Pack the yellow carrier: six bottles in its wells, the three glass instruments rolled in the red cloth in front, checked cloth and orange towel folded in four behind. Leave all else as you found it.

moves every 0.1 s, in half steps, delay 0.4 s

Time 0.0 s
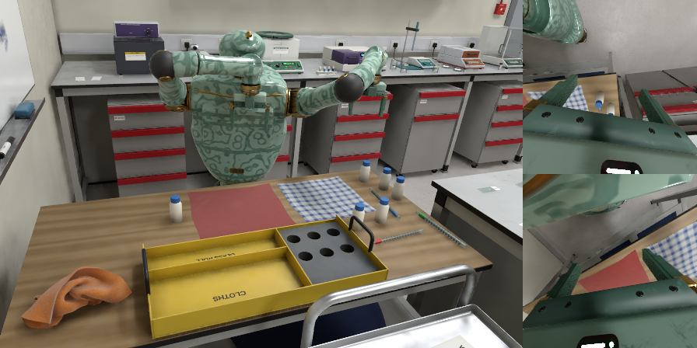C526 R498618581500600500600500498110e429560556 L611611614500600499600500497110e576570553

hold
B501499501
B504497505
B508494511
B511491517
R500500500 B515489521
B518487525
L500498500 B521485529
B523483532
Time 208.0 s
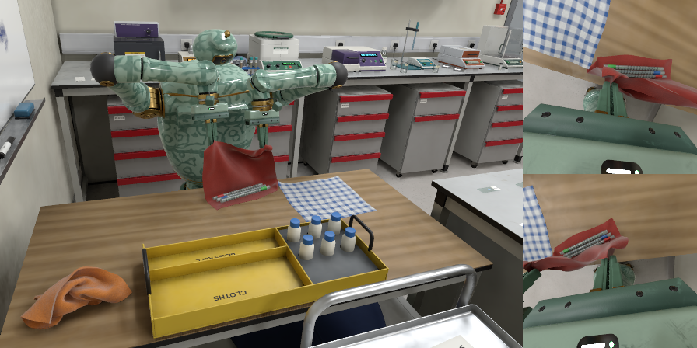C526 R470618537511596475409500459002e392560534 L510627556511596475409500459002e573569596

R506494490498498499500 L501494496
R502496493 L499496498498498499500
R501496498
L501498502
hold
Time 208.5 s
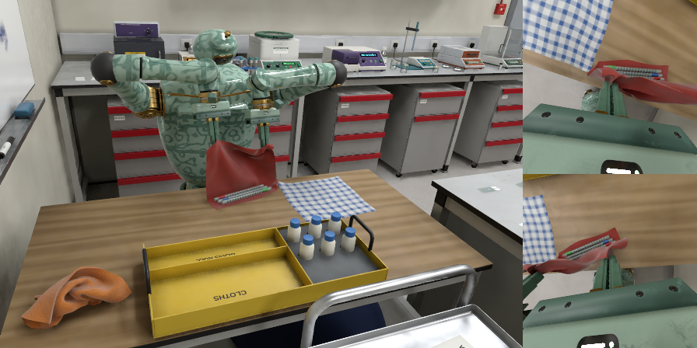C526 R472616532514595473410500456002e392560534 L511625554513595473410500456002e572568596

hold
R504500493500498500500 L503502495502500501500
R508502483502498499500 L507504488505498503500
R514504474 L509504481507498504500
R516506467502498501500 L511504479507498504500
R516504467502498501500 L513506478507498504500
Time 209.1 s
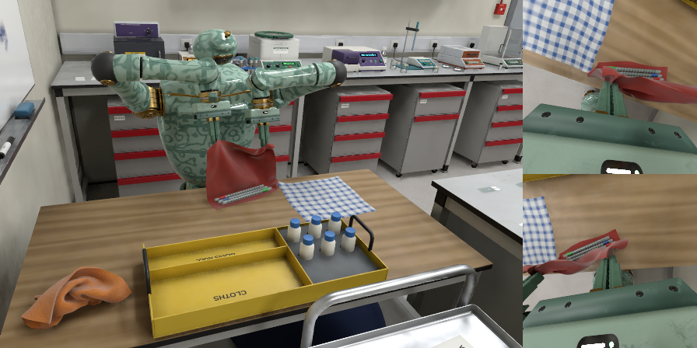C526 R472615532513595472410500456002e393560534 L511625554513595472410500456002e572568596

R516504467502498501500 L514506476507498504500
R516506467502498501500 L512506476507498504500
R516506467504498501500 L513506478509498504500
R518506466504498501500 L513508478509498504500
R516508467502498501500 L513510478507498504500
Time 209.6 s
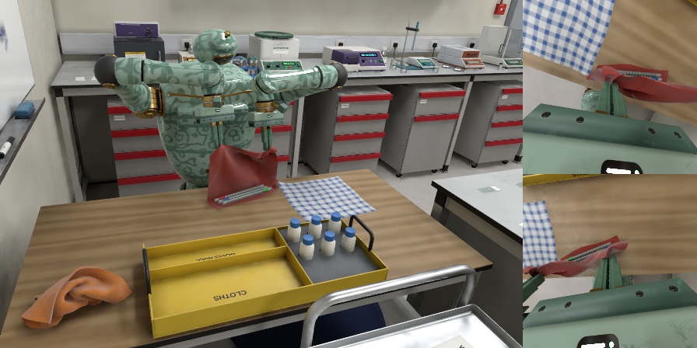C526 R476616525513596475411500454002e396562533 L514626549510597479411500454002e572570595

R517512469502498501500 L511512479507498504500
R517514469 L511512479507500504500
R517516469502500501500 L511512479509500504500
R515518471502500501500 L511514479509500504500
R516522473502500501500 L511516480507500504500
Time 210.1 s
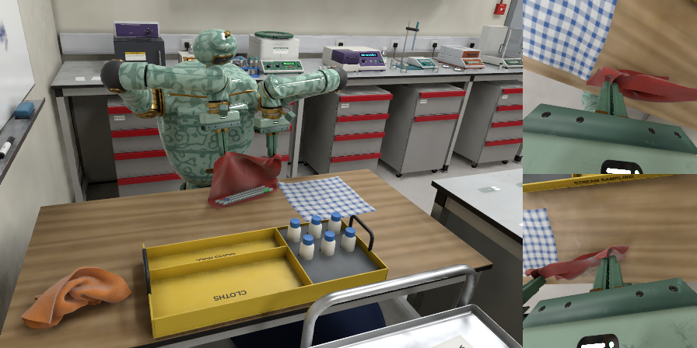C526 R480619515512597478412500453002e401564531 L517628542507599487412500453002e572573593

R516524473502500501500 L512518482507500504500
R516522473502500501500 L512518482508500506500
R514522474502498501500 L509518481508500506500
R512524474502500501500 L509518481507500504500
R512526476502500501500 L510518483509500504500
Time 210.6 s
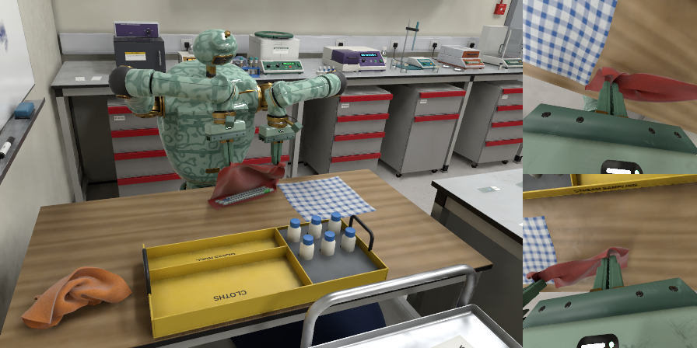C526 R485624507510598481412500452002e407568529 L520632536503600495412500453002e571576590

R513528478502500501500 L511518485509500504500
R513530478 L509520485507500504500
R511530480502500499500 L507522486507500504500
R509532481 L509522485507500504500
R510532483500500500500 L509524487509500504500
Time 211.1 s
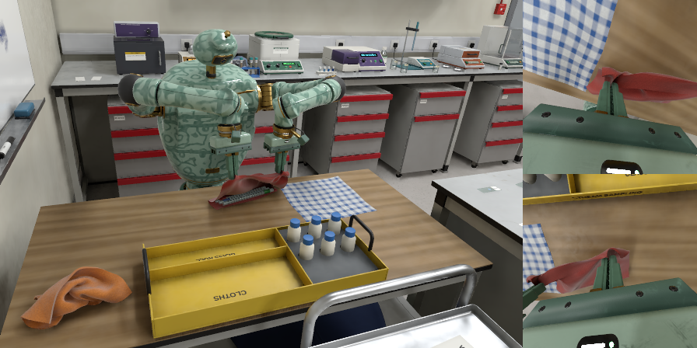C526 R489630500509598484412500452002e413573528 L523637531498600503412500453002e570580586

R508534483501500502500 L507524488507500504500
R508534483 L506524490507500504500
R509534485502500501500 L506524490507500504500
R507534488 L506526490507500504500
R506536490502500501500 L506528492507498504500
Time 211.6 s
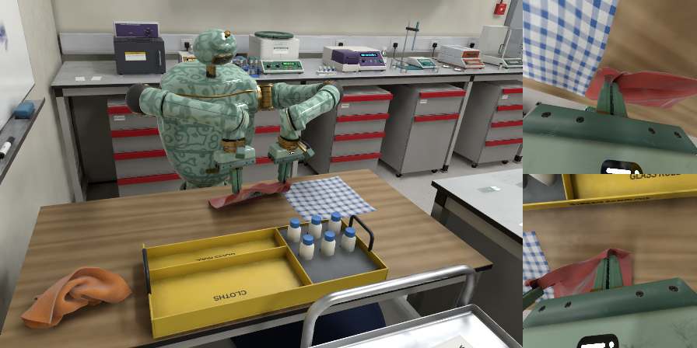C526 R492639495508599486412501452002e418580527 L526643527494599511412500453002e568584582

R504538491 L505528495507498502500
R504536493502500501500 L501526498505500503500
R503532495 L501522498503500503500
R501526498 L501520498502500501500
R499518498500500500500 L502514499502500501500
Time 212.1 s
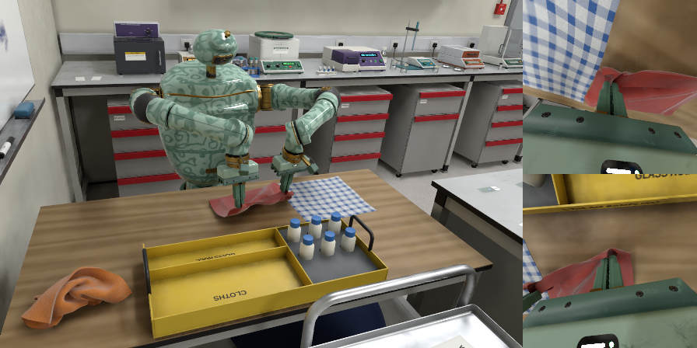C526 R494649491507599489412500452002e423586526 L527650524490598518412500452002e565588579

R499512498502500501500 L500508500
L500504500
hold
hold
hold
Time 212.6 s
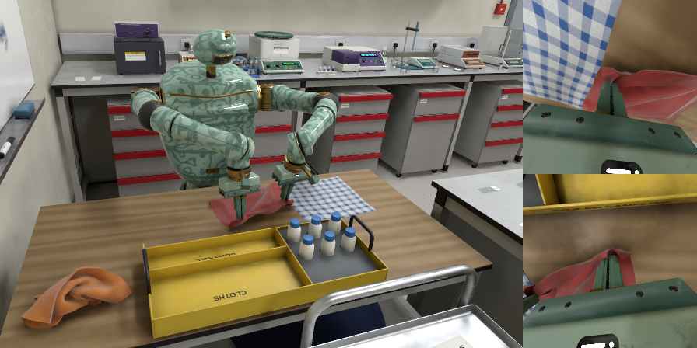C526 R495657489506599490412500452002e426592526 L528656523488597522412500452002e564592577

hold
R500498500500500500526 L501498502502500499526
hold
R499500502
hold
hold
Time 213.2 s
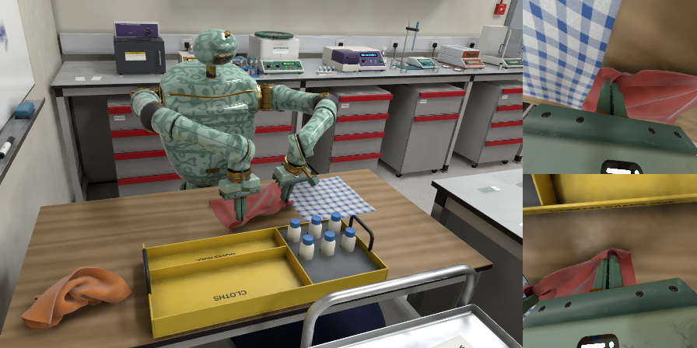C526 R495658489505599491412500452002e427592526 L528657523487597522412499452002e564593577

hold
R500476500 L500478500
R500452500500500500503 L500454500498502501503
R499436502498494499500 L498438501496506499500
R494436508497486497503 L497438505494510500500
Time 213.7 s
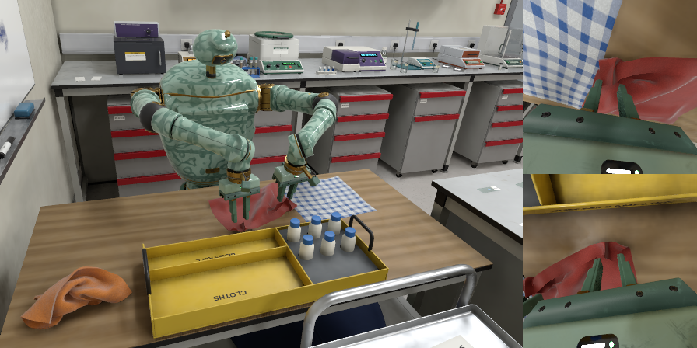C526 R495658489505599491412500452028e427593526 L528657523487596523412500452028e563593576

R487456514497476497500 L495458512490518501500
R481478522497470497503 L494478518487524499505
R481488523497468495500 L495490520485528498500
R481488523497466495503 L494492518485530498500
R479488524497466495500 L495492520485530500500
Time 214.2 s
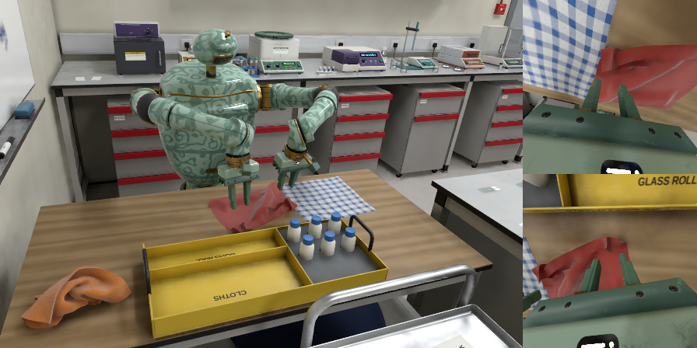C526 R494645490507599490416501446034e425586527 L528645523489597520410498457031e564586578

R480490526497466495503 L495492520485528500505
R480490526497466495500 L492492519485528500500e519490524
R480490526497468495503 L492492519485530500500e516488523
R481490523497468495500 L493492520485530500500
R481490523497466495503 L493492520484528500505
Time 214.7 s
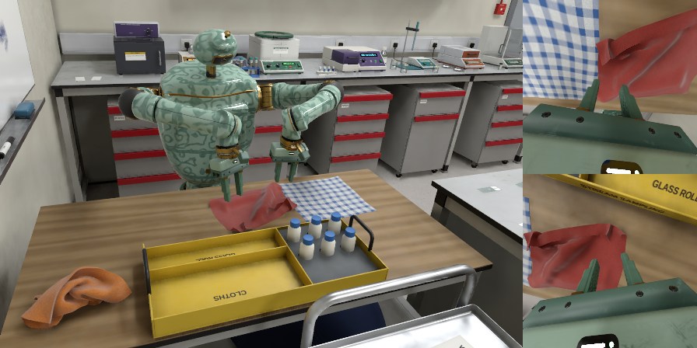C526 R489642496515598490436501423043e413582525 L526643528494599509402496483041e569583584

R482490525497466495500 L492490519483528498500
R480490526497466495500 L491490519485528498500
R484492525498466494500 L491492521485528500500
R488494526500466494504 L493492520485528500504
R493498527500468494500 L492494519486530502500
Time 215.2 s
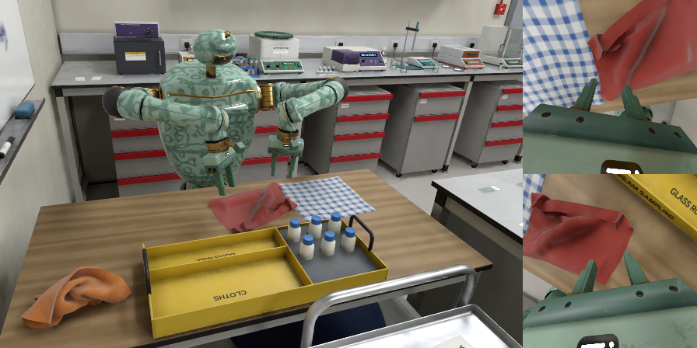C526 R484640502522597492463501407049e402581524 L525641533495600496401496510046e574581590

R495500528500468494500 L488494518486530502500
R497500528502466493500 L484498517487528505500
R497500528502466493500 L483498515489528507504
R497500528502466491500 L483500515490530509500
R497500528502468491504 L481500515490530509500
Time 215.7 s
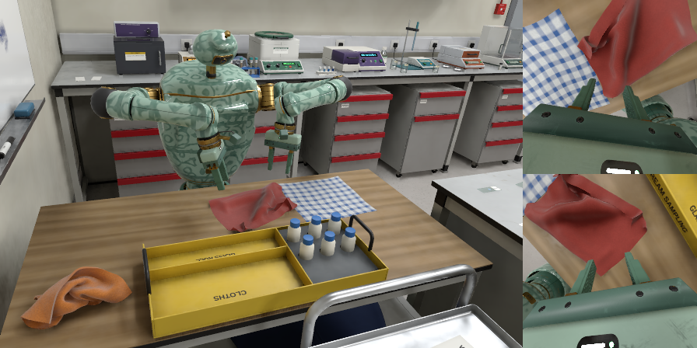C526 R481639509529596498493501400053e393582524 L522639538493598484407499537050e578581597

R497500528502468493500e490504501 L482500517490530509500
R497500528502466493500 L482500517490530509504
R497500528502466493500 L481500515488530509500
R497500528502468493503 L481500515490528509500
R496500526500472494500 L483500515492524508500
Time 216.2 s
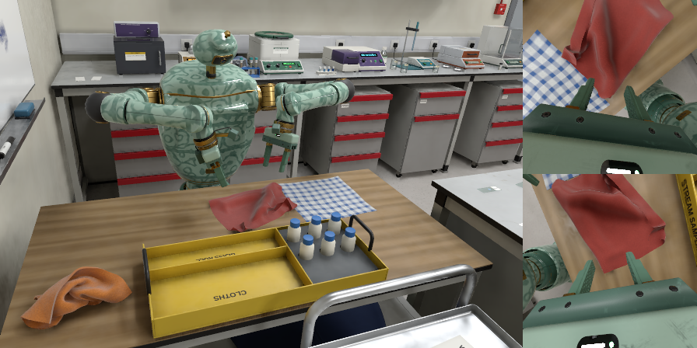C526 R480639516534593510523502403057e389586524 L518639542481596478420498561054e583585602

R495500520500476494500 L487500512493520506500
R496500516501482496500 L490500509493516504500
R499498511501488498500 L493498506495512503500
R500498506 L497498505
hold
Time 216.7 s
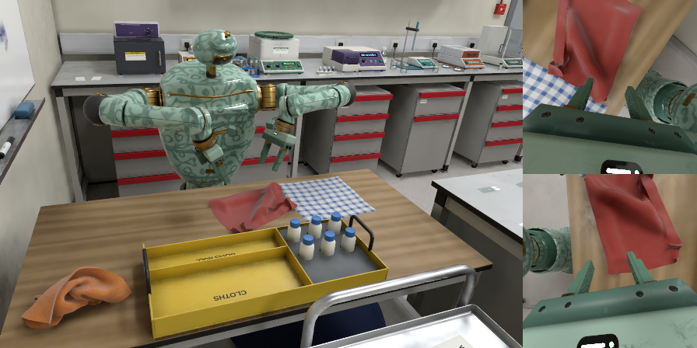C526 R479639522535591521550500413060e387587523 L513640546468592476438499579058e586589606

hold
L498500501
R500500500 L498502501500500500503
R502510501499502502500 L498510499503502497500
R504522501496502507500 L498520494504502493500
R509532502494504510500 L497530490506504490500
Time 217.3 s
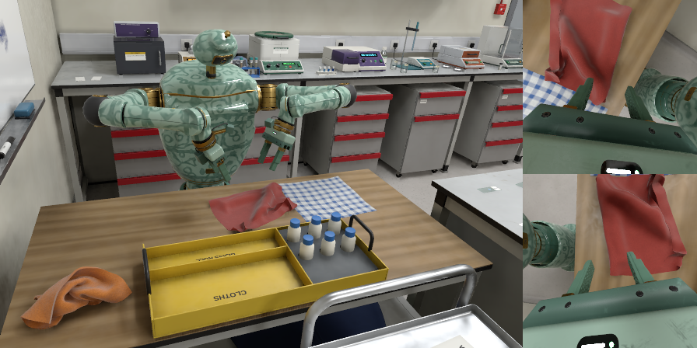C526 R479639524535590524556500417060e387588523 L512639547465590476444500583058e587590608

R511538501493506512503 L495538489508504490500e480494464
R511542501491506513500 L493540487507506488500
R508542500491504513500 L495538489507506488503
R508542500492504510500 L496540491508504490500
R506540500494504508500 L496540493506502490500
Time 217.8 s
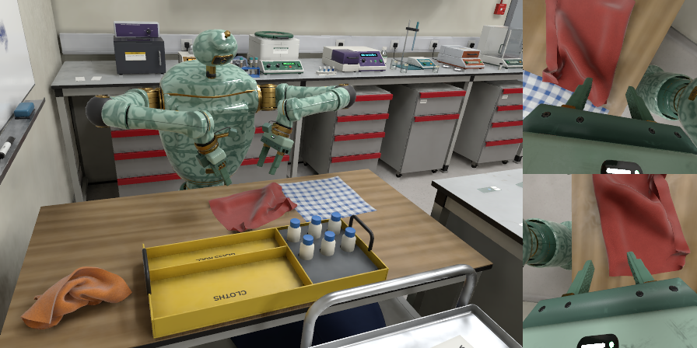C526 R480644524532592521555500416060e390589523 L512644545468592479445500584061e585591604

R503536503 L497536497502502493500
R501530502499502502500 L498528501
R501520502 L500520500
R500514500 L500514500
hold
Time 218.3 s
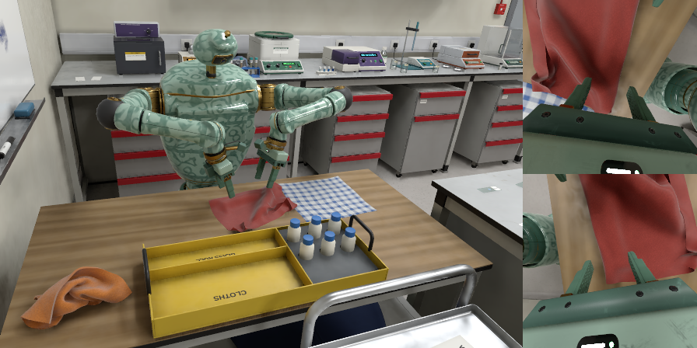C526 R482655524523596514551500414063e397590522 L510655542477596487449499586064e580591594

hold
hold
hold
hold
R501500502 L501500502
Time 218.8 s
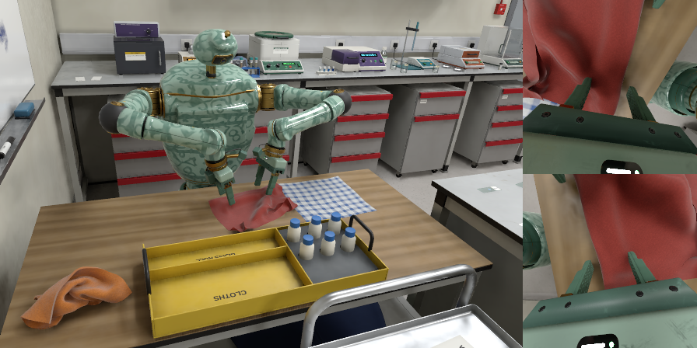C526 R482661524522597513550500414063e399593521 L510660542478597487449500586064e579593593

R501504502 L501504502
R501506502 L499506502
R500506500 L499506502
R500504500 L501506502
R499504502 L500506500
R499506502 L500504500
R500506500 L499504502
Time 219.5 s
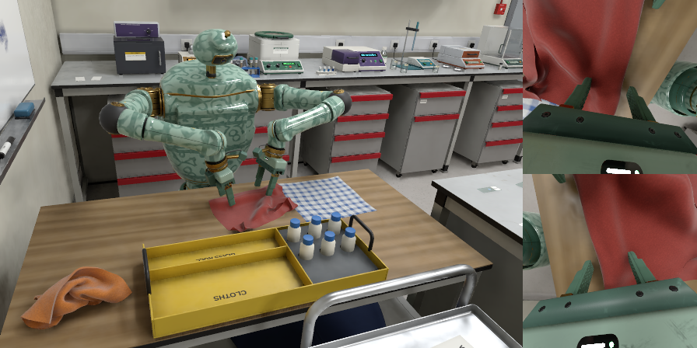C526 R483661524522597513550500414063e399593521 L510661542478597487449500586064e579594593

R500506500 L501506502
R501506502 L501506502
L500504500
R500498500 L500500500
hold
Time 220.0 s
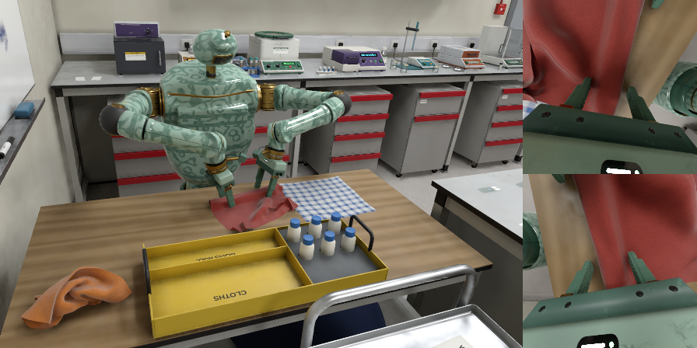C526 R483663524522597513551500414063e399594521 L510662542478597487449500586064e579595593

hold
R499500502
hold
hold
R500500500500500500496 L498500501500500500496
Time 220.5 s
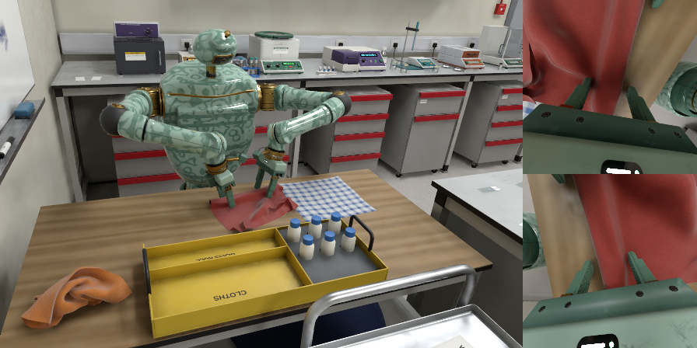C526 R483663524522597513551500414063e399594521 L510663542478597487449500586064e579595593

hold
R499500502500500500496 L501498502500500500496
L501498502
R501498502500500500496 L500500500501500502496
R500498500 L498500501
R500500500500500500496 L501500502500500500496
hold
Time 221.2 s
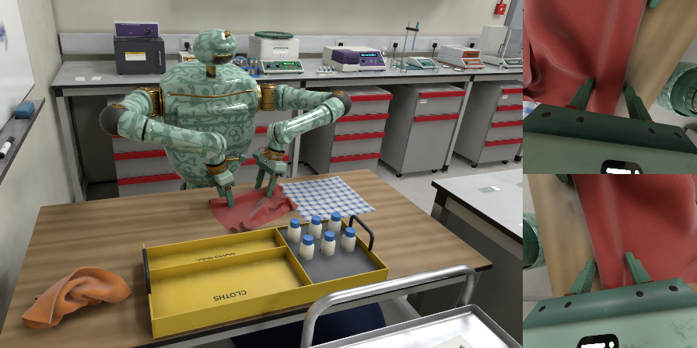C526 R483663524522597513551500414055e399594521 L510663542478597487449500586056e579595593

R501500502500500500496 L500500500500500500496
hold
R500498500500500500496 L498500501500500500496
hold
R500500500500500500496 L500500500500500500496
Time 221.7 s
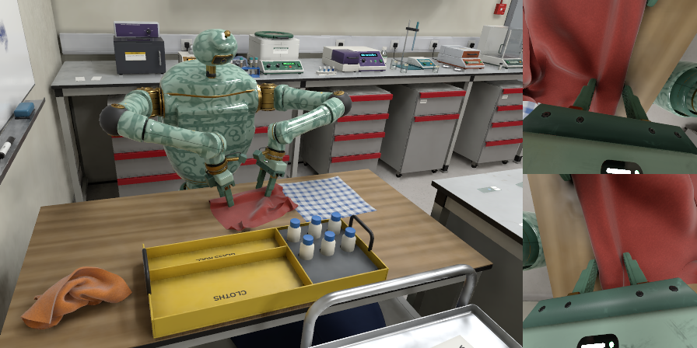C526 R483663524522597513551500414047e399594521 L510663542478597487449500586048e579595593

hold
R499500502500500500496 L501500502500500500496
hold
R498498501500500500496 L499498502500500500496
hold
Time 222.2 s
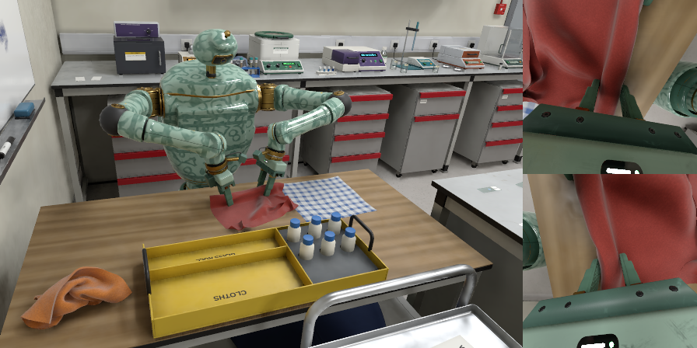C526 R483663524522597513551500414035e399594521 L510663542477597487449500586037e579595593

R500500500500500500496 L500500500500500500496
L500500500
L500498500500500500496
hold
R501498502500500500496
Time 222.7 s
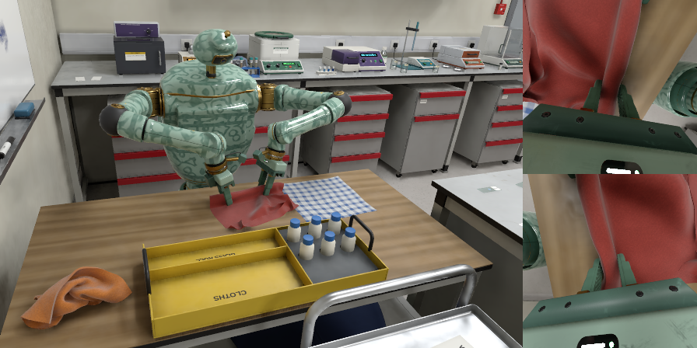C526 R482663524522597513551500414028e399594521 L510663542477597487449500586029e579595593

hold
L499500502
R501500502499500498506
hold
hold
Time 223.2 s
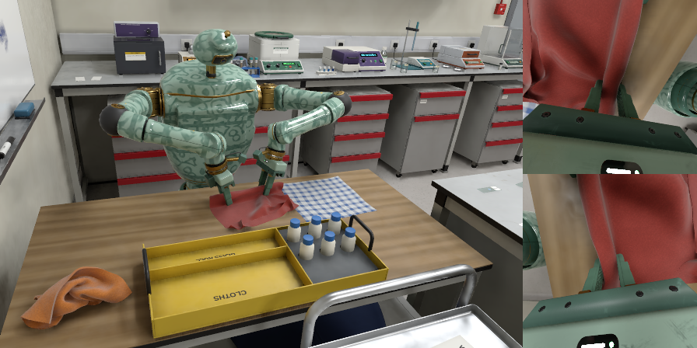C526 R483663524522597513551500414025e399594521 L510663542478597487449500586026e579595593

hold
R500494500 L498494501
R498486501 L498488501
R498480501 L498480501
R498476501 L496476501
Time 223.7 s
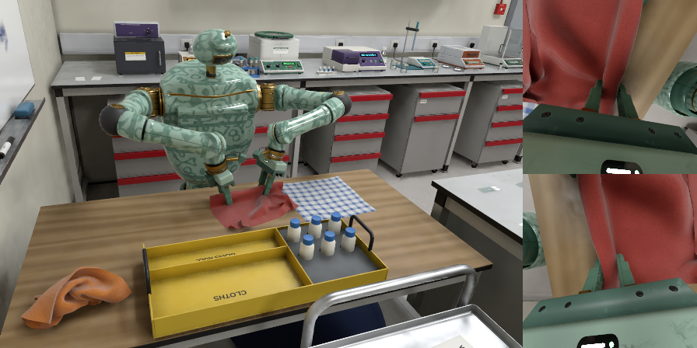C526 R483663524523597513551499414024e399594521 L510663542477597487450500586026e579595593

R498476501 L496476499
R498476501 L496476499
R498476501 L496476499
R498476501 L496476501
R498478501 L496478501
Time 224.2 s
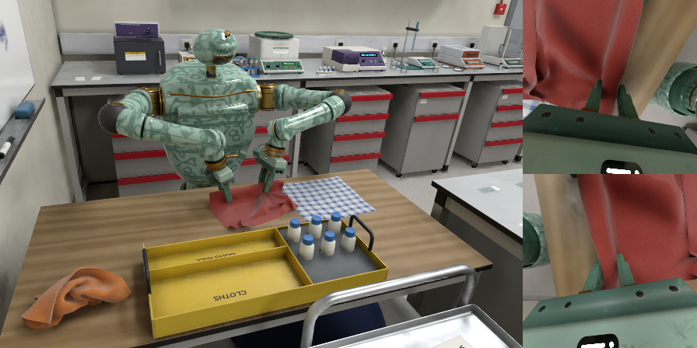C526 R482660524523597513551500414024e398593522 L510659542478597487449500586026e579593593

R498482501 L498482501
R498486501 L498486499
R500490500 L498490501
R501494502
hold
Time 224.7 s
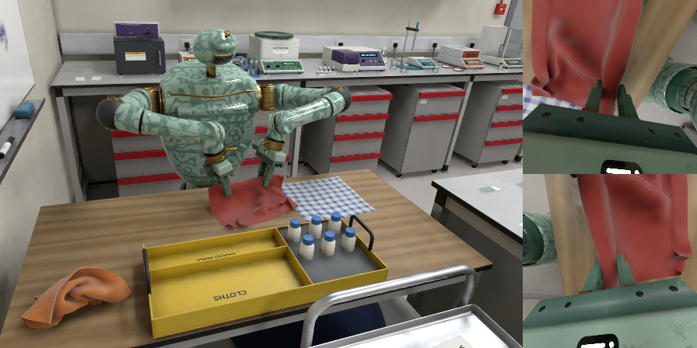C526 R482654524522597513551500414024e397589522 L509653542478597487449500586026e579590593

L498500501500500500496
hold
hold
hold
hold
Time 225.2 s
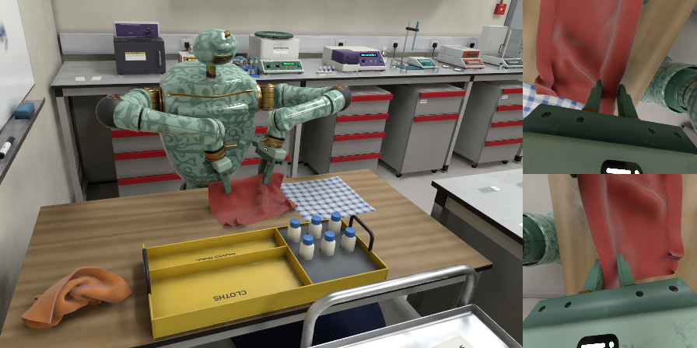C526 R481652524522597513551500414024e397588522 L509651542478597487449500586026e579590594

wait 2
R500498500 L498498501
R499490498500502500500 L499490496
R497482495500504500500 L497482490501502502500
R494474491500506500500 L496474485501504502500
R493468487500506500500 L495468481500506500500
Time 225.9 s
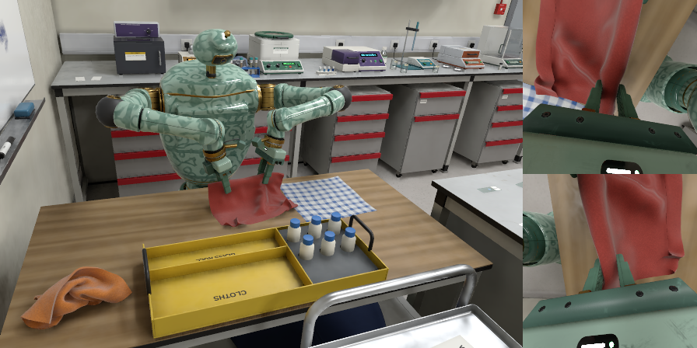C526 R481652524522597513551500414024e397588522 L509651542478597487450500586026e579589593

R493464487500506500500 L495464481498506501500
R493466487500506500500 L495464481498506501500
R493466487499506498500 L495464481500504500500
R492466486500506500500 L495464481500504500500
R492466486500506500500 L495466481501506502500
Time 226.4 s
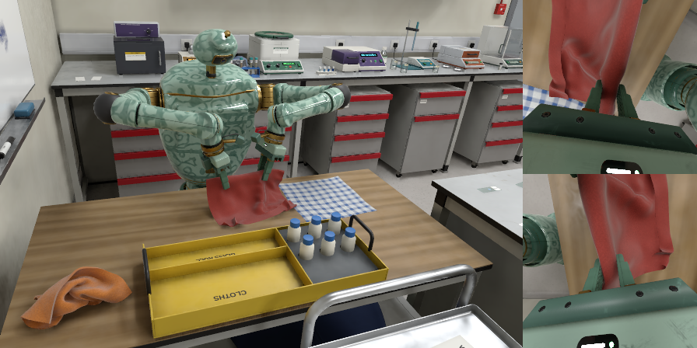C526 R480646521523597512548500412024e395586523 L509646538477597488453500588026e577587592

R493466487500506500500 L495466481499506502500
R493466487500506500500 L495464481498506501500
R491466488500506500500 L495464483500506500500
R493470489500506500500 L496468485
R494476491 L496476486500504500500
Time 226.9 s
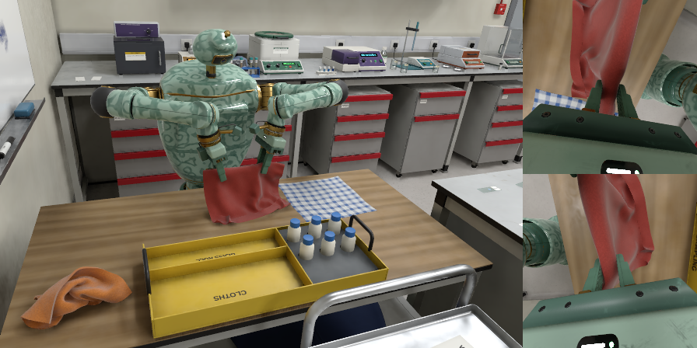C526 R478637517523597511543500410024e393582524 L507637533476597490457499590026e574583589

R496482493500502500500 L497482490
R497486495500502500500 L498486494498502501500
hold
hold
hold
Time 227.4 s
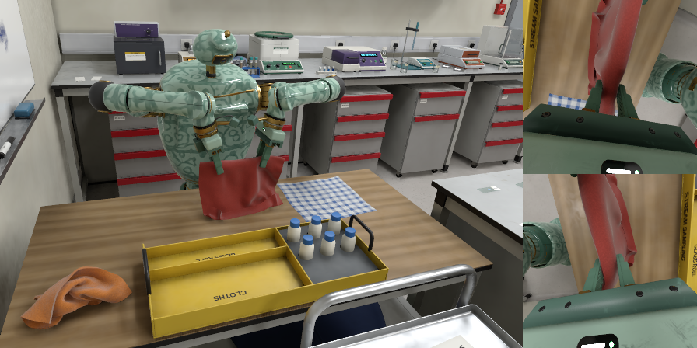C526 R476630514524597510539500408024e392578525 L506629528476597491462499592026e570579587

hold
hold
hold
hold
hold
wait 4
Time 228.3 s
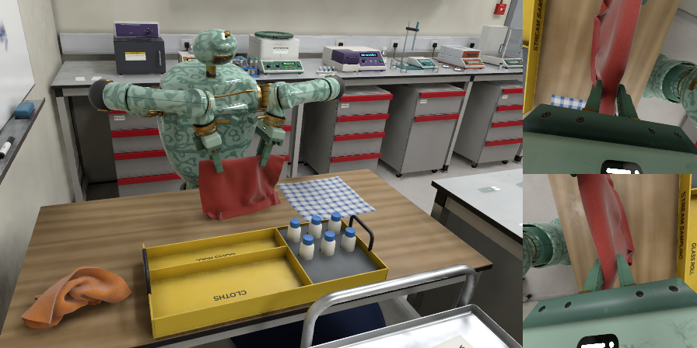C526 R476629514524597510539500408024e392577526 L506628528475596490462500593026e569579586

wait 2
R495488505 L497488505
R491476513500502500500 L494476510500502500500
R488466518500504500500 L491466513500504500500
R485460521500504500500 L489460515500504500500
R483458521500504500500 L488458518500504500500
R483458523499504498500 L487458520500504500500
R482462527500504500500 L486462524500504500500
R482468534500504500500 L485468529
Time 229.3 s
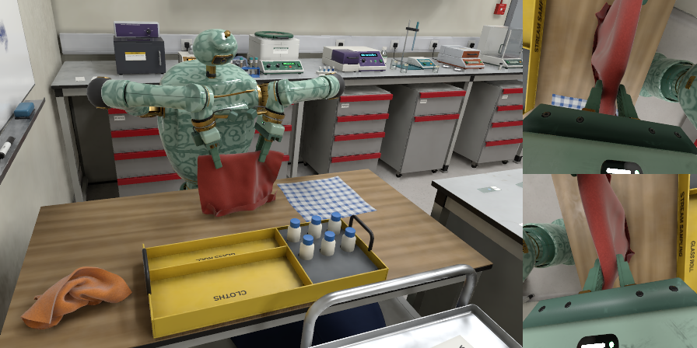C526 R475625516524597509537500407024e390575527 L505624529475596491463500593026e569577587

R481476538500504500500 L484474535500502500500
R482480542 L485478539500504500500e502480516
R481486544500502500500 L484484541
R481490544 L483488544
R481492544501502502500 L483490544500502500500
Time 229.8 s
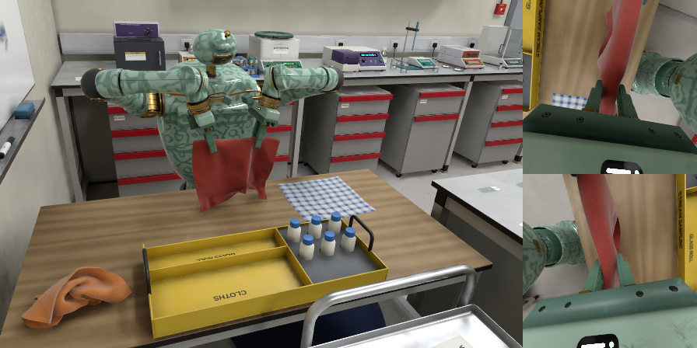C526 R471615522525597508534499406024e385570530 L501614534475596491467500594026e568572589

R483492544 L484490541
R483492539501502502500e484490510 L487492537502502499500
R486494533e488490509 L487492530
R490496523e491494506 L492494523500502500500
R494496516 L494496516
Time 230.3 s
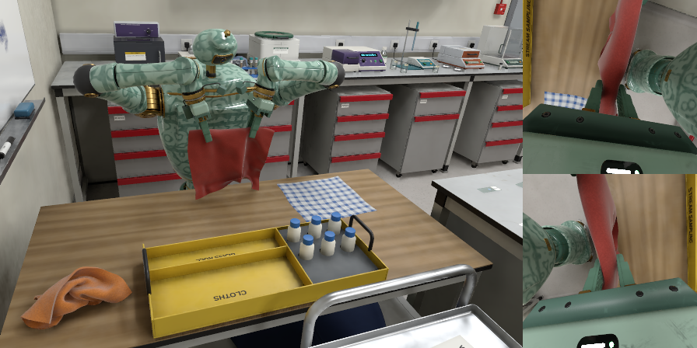C526 R466611533525596507532499405024e379568532 L497611545475596491469500595026e569568592

R496498509
R499498504500500500500 L499498504
hold
hold
L500498500
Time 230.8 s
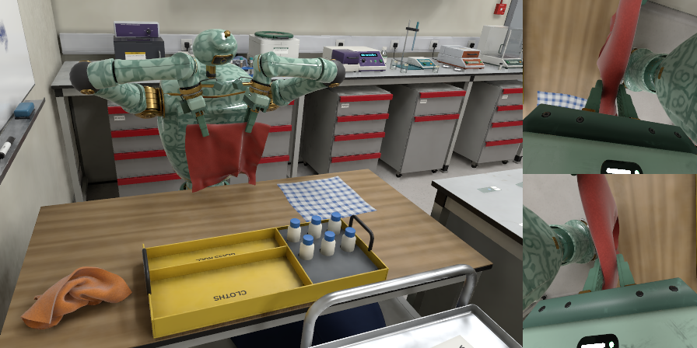C526 R463610541525597507531499405024e377567534 L494609552475596492470500595026e570568594

hold
hold
hold
hold
hold
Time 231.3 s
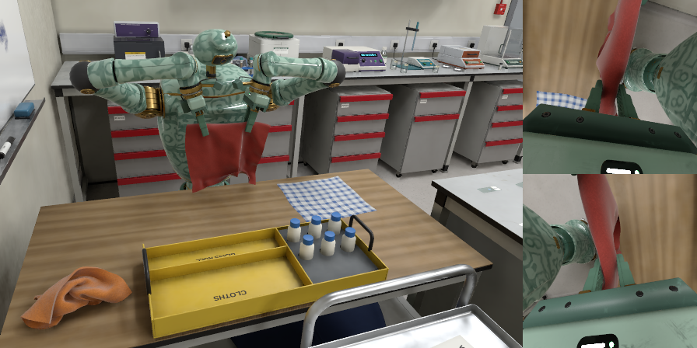C526 R463610541525597507531499405024e377567534 L494609552475596492470500595026e570567594

hold
hold
hold
hold
R499510498 L500510500
